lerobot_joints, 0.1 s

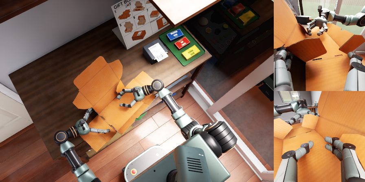R joints 7 4 92 75 -77 13, 517 -45 900, 26 92 -29, 96 -28 0, 29, tips 0 -24 145, 12 22 147, -12 23 146. L joints 15 13 80 86 -95 4, 493 104 902, -2 -96 -29, -100 2 1, 126, tips 0 84 140, 12 -82 142, -12 -79 145. Torso joints 719. Base. Camera 158 93 2089, 28 -20 -94, -56 -83 1
{"right_j1.pos": 6.5, "right_j2.pos": 4.0, "right_j3.pos": 91.7, "right_j4.pos": 74.5, "right_j5.pos": -77.1, "right_j6.pos": 12.8, "right_grip.pos": 23, "right_thumb_x.pos": 0.0, "right_thumb_y.pos": -24.1, "right_thumb_z.pos": 145.4, "right_index_x.pos": 11.5, "right_index_y.pos": 21.9, "right_index_z.pos": 146.5, "right_middle_x.pos": -11.5, "right_middle_y.pos": 23.1, "right_middle_z.pos": 146.4, "left_j1.pos": 14.9, "left_j2.pos": 12.7, "left_j3.pos": 79.8, "left_j4.pos": 85.9, "left_j5.pos": -94.7, "left_j6.pos": 4.2, "left_grip.pos": 100, "left_thumb_x.pos": 0.0, "left_thumb_y.pos": 84.5, "left_thumb_z.pos": 139.6, "left_index_x.pos": 11.5, "left_index_y.pos": -81.9, "left_index_z.pos": 141.8, "left_middle_x.pos": -11.5, "left_middle_y.pos": -78.7, "left_middle_z.pos": 144.5, "t1.pos": 718.6, "forward.pos": 0.0, "left.pos": 0.0, "turn_left.pos": 0.0}

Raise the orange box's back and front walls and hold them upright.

{"right_j1.pos": 9.7, "right_j2.pos": 11.8, "right_j3.pos": 86.6, "right_j4.pos": 83.9, "right_j5.pos": -85.0, "right_j6.pos": 8.1, "right_grip.pos": 23, "right_thumb_x.pos": 0.0, "right_thumb_y.pos": -24.0, "right_thumb_z.pos": 145.4, "right_index_x.pos": 11.5, "right_index_y.pos": 22.9, "right_index_z.pos": 146.4, "right_middle_x.pos": -11.5, "right_middle_y.pos": 23.6, "right_middle_z.pos": 146.2, "left_j1.pos": 14.9, "left_j2.pos": 12.7, "left_j3.pos": 79.7, "left_j4.pos": 86.0, "left_j5.pos": -94.8, "left_j6.pos": 4.2, "left_grip.pos": 100, "left_thumb_x.pos": 0.0, "left_thumb_y.pos": 83.7, "left_thumb_z.pos": 140.0, "left_index_x.pos": 11.5, "left_index_y.pos": -82.3, "left_index_z.pos": 141.3, "left_middle_x.pos": -11.5, "left_middle_y.pos": -82.6, "left_middle_z.pos": 141.1, "t1.pos": 718.6, "forward.pos": -0.1, "left.pos": 0.0, "turn_left.pos": 0.0}
